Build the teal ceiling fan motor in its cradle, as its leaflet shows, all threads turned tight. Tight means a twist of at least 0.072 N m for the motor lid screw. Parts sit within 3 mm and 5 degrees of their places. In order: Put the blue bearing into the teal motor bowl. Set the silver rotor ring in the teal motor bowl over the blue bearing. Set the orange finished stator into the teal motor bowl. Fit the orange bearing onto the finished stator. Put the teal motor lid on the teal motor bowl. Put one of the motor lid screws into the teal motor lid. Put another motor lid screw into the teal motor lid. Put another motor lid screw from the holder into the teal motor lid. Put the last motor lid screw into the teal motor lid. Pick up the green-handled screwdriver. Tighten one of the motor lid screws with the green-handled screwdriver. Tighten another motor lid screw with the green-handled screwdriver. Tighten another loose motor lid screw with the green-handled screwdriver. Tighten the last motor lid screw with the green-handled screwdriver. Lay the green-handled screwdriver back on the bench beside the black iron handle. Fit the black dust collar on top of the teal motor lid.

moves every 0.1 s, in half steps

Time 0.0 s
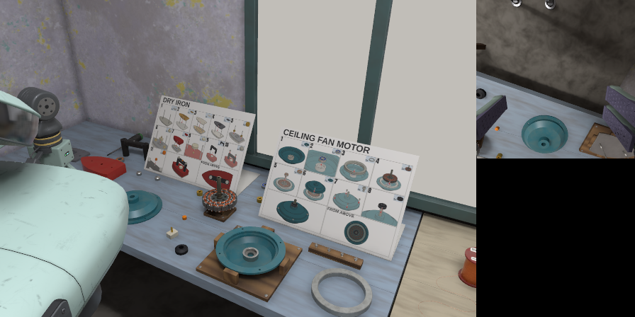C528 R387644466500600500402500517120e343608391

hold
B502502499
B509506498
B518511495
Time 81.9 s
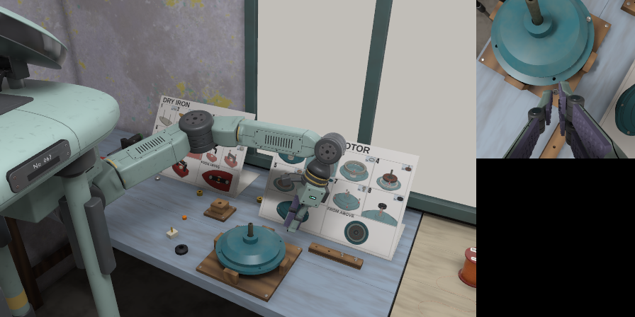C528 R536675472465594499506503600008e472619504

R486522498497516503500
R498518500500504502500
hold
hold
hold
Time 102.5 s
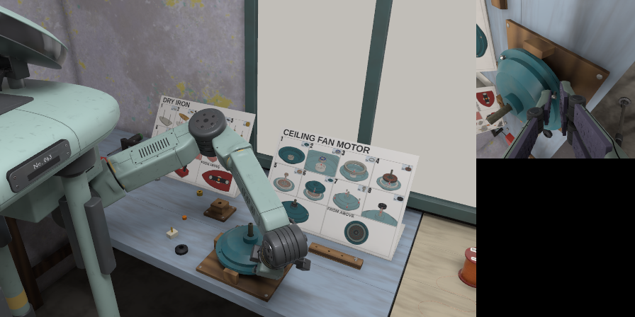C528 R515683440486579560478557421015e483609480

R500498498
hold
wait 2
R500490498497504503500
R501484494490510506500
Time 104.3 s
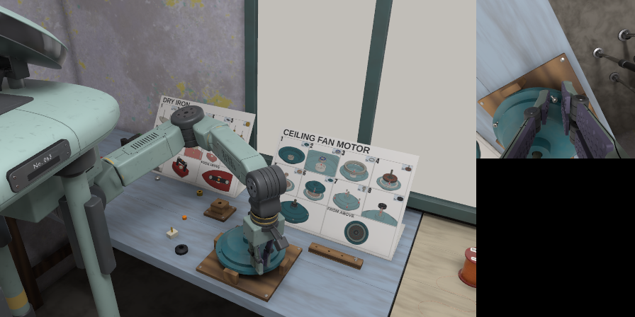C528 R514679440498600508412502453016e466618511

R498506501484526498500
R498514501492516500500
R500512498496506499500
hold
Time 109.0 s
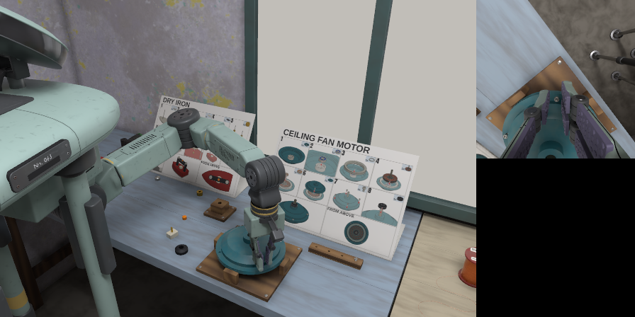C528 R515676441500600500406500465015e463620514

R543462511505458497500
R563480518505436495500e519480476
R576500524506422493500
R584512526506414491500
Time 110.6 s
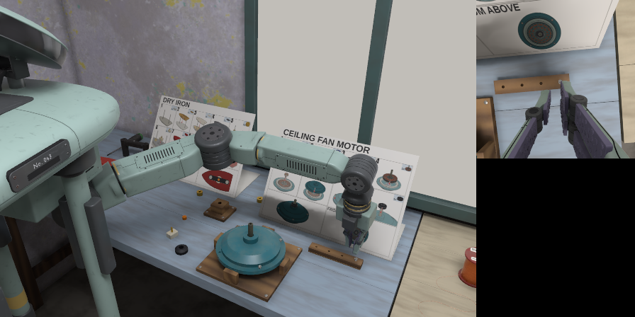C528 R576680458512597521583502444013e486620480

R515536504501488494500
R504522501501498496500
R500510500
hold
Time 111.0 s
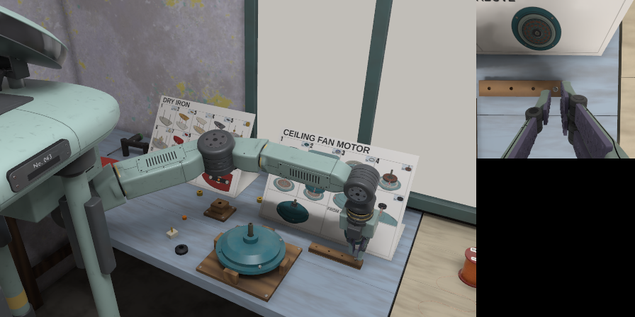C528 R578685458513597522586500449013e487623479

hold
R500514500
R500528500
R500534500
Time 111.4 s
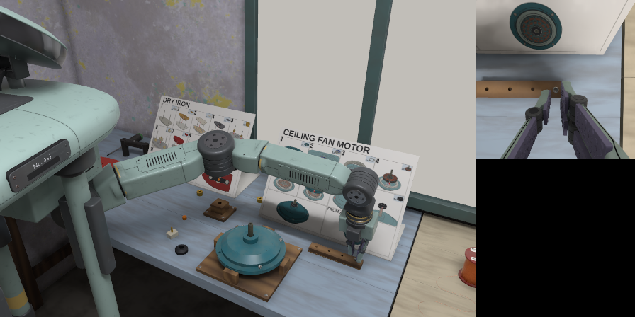C528 R578688458513597522586500449013e487624480

R500528500
R499522498
R500516500
R500508500
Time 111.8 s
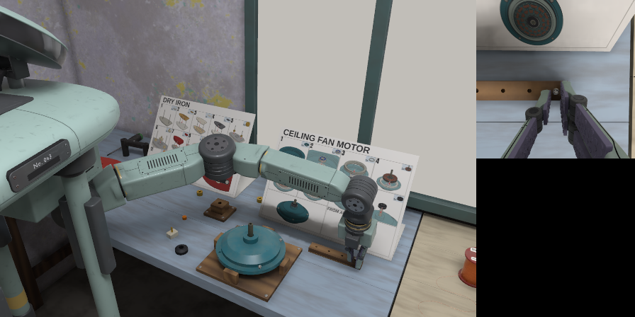C528 R578693458513597522586500449013e487626480

hold
R500502500500500500494
R500502500500500500493
R500502500500500500493
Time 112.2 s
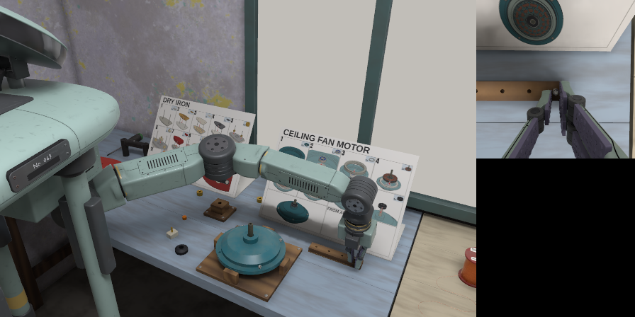C528 R578693458513597522586500449008e487626480

R500502500500500500490
hold
hold
hold
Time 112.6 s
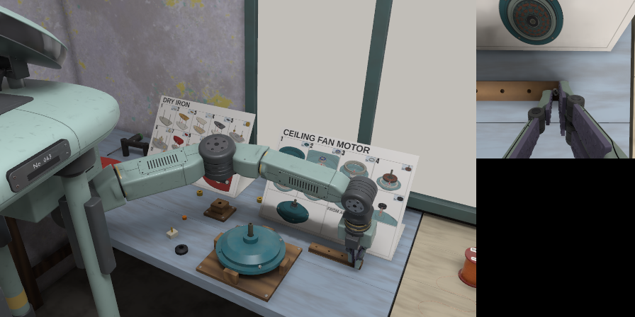C528 R578693458513597522586500449008e487626480

hold
hold
hold
R500484500
R500466500
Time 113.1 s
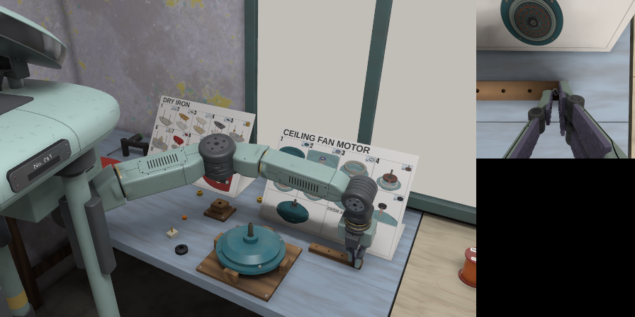C528 R578691458513597522586500449008e487626480

R500440500
R500428500
R502418500
R500422500
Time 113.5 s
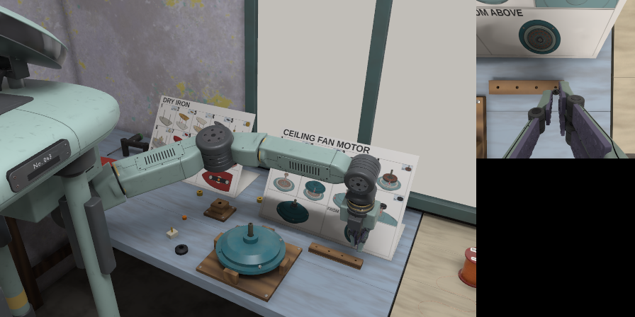C528 R578676458513597522586500449008e486620479

R500436500
R500460500
R500482502
R500494500
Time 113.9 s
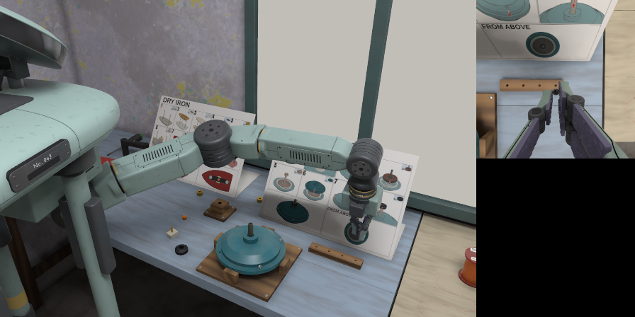C528 R578669458513597522586500449008e486615477

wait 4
R500502500
hold
hold
hold
B501501500
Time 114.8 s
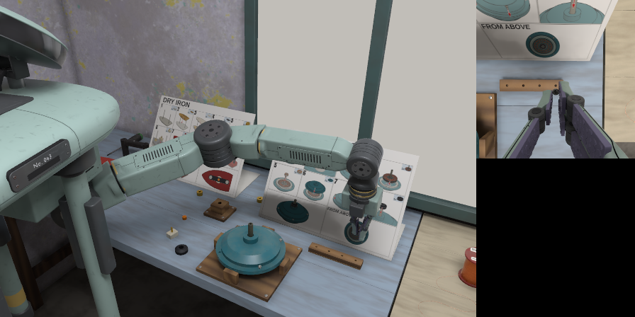C528 R578669458513597522586500449008e486615477

B502504500
B504509500
B507515500
B509520500
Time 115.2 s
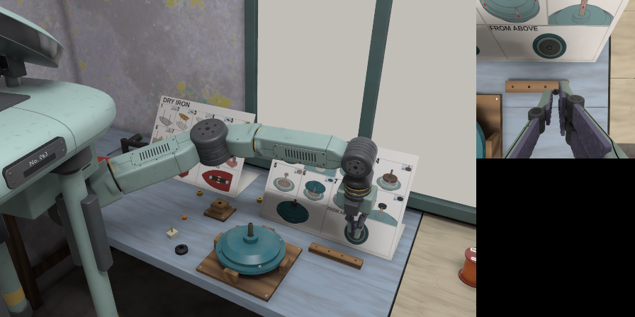C528 R575669461513597523586500449008e483615480

R500500502 B511524500
B513528500
B516533499
B517536499
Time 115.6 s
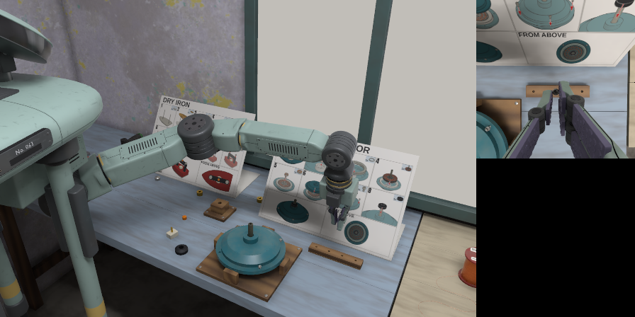C528 R565669471513597522586500449008e474615488

B518539499
B520542500
B521544500
B521544500
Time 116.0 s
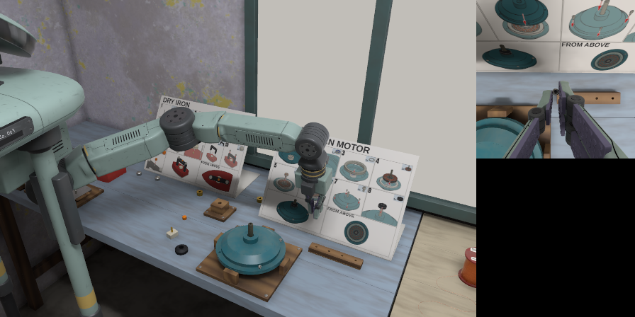C528 R551669484513597522586500449008e461615501

B521545499
B522546499
B522546500
B521544500
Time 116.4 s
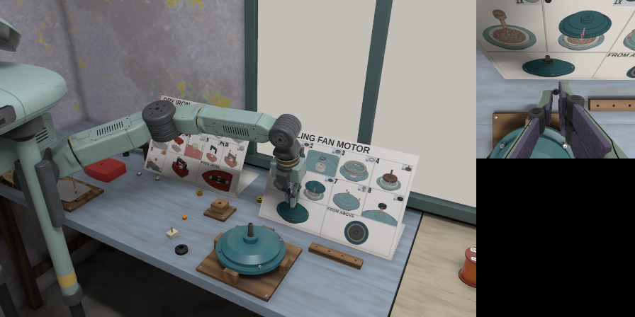C528 R536669498513597522586500449008e446615515

B520544500
B519541499
B518539500
B517535499
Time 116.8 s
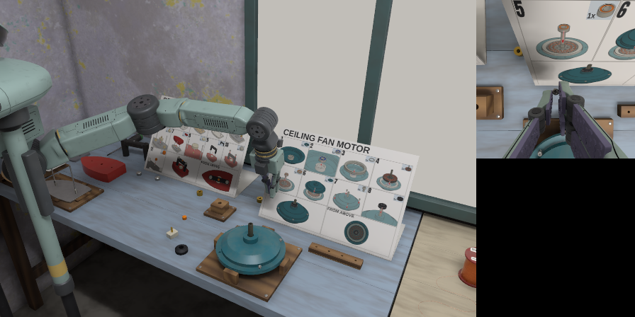C528 R523669510514597522586500448008e432615528

B515531500
B513527500
B511523500
B509519499
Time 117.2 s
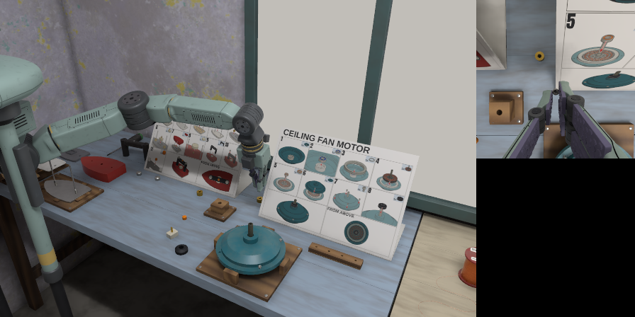C528 R514669518514597522586500448008e423615537

B506514500
B504509500
hold
hold
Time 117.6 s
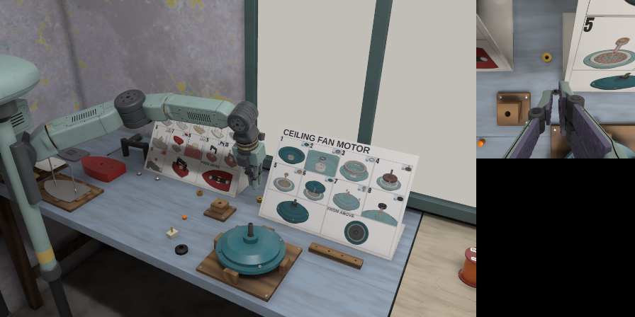C528 R512669520514597522586500448008e420615540

hold
hold
hold
hold
hold
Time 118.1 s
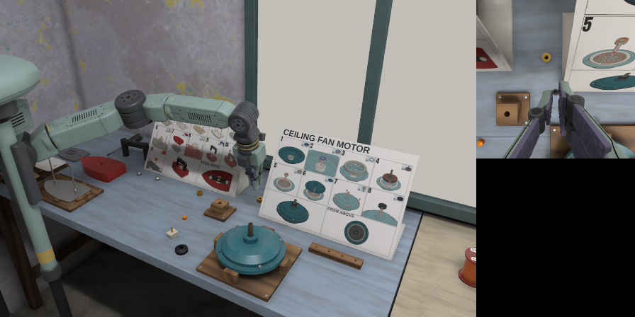C528 R512669520513597522586500448008e420615540

R487500486500508500500
R471500470500520500500
R453502451498532500500
R440504437498540501500
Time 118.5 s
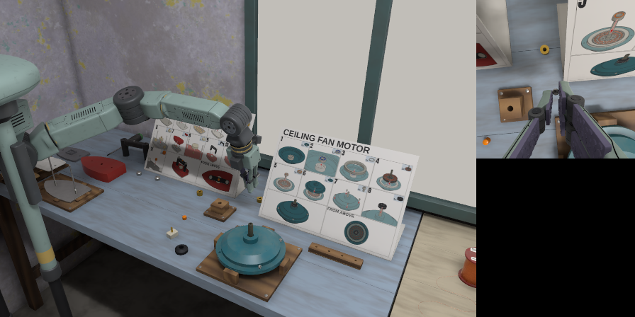C528 R507669515517596521579500438008e417613545

R431506424498546501500
R428506418500550500500
R433506408500554498500
R439506402500554498500
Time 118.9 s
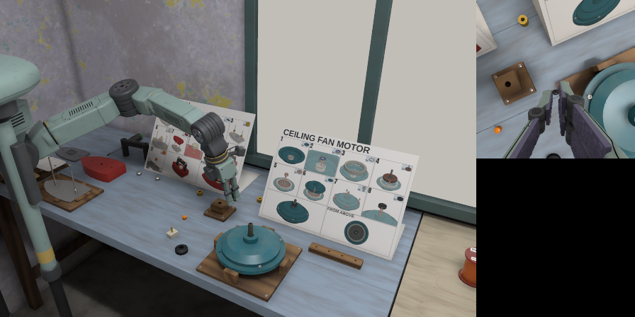C528 R492671498524596514552499415008e413610552

R452506399500554498500
R461508393503554497500
R468508391503552495500
R474508392506550493500
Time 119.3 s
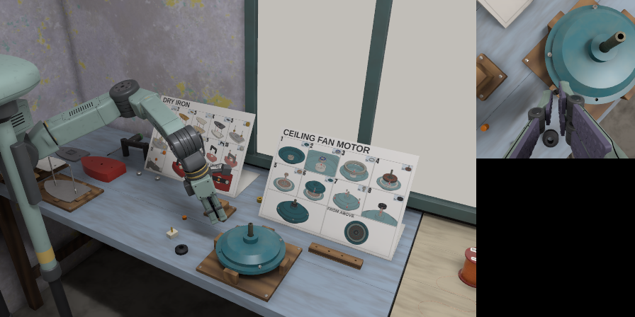C528 R484672477530595506517500402008e415610548

R480512402506544493500
R484518417504538493500
R490524450501524494500
R497528479
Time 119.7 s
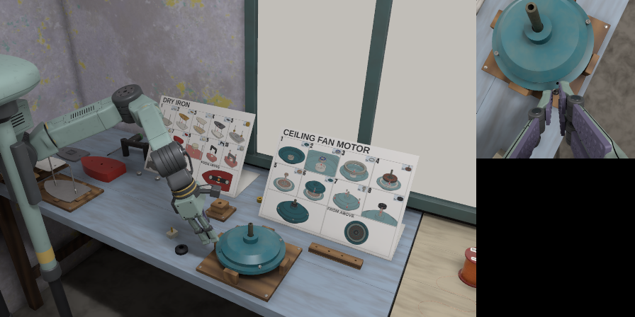C528 R480675460535594500491504400008e418612541

R499520496500502500500
hold
R500500500
hold
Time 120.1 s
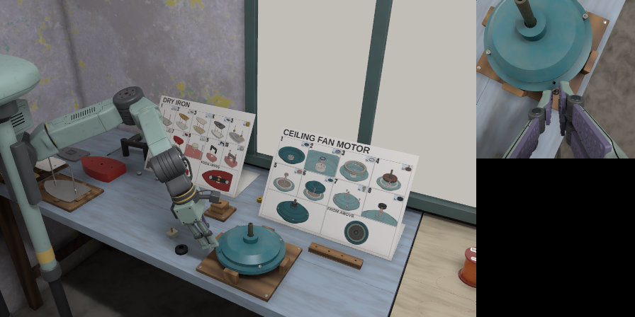C528 R480678460535594500490504401008e419613541

R502502500
R506508501
R514516503
R515520504
